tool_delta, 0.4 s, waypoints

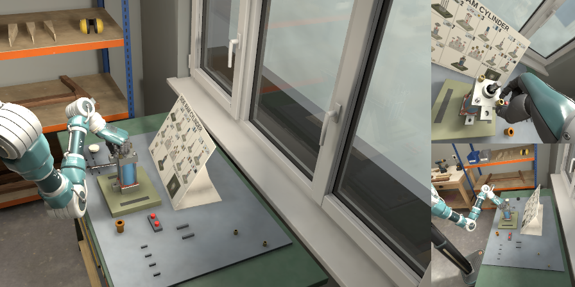R -289 915 1265, 4 100 3, 99 -5 9, 7, tips 13 32 125, 18 63 125, 7 45 70, -10 42 62, -22 41 55. Base. Camera 1920, 3 56 83, 100 -6 0

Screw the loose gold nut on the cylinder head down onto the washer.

R500500500501500500493t494511499i507490499m500500499r500500499l500500500 B500500500
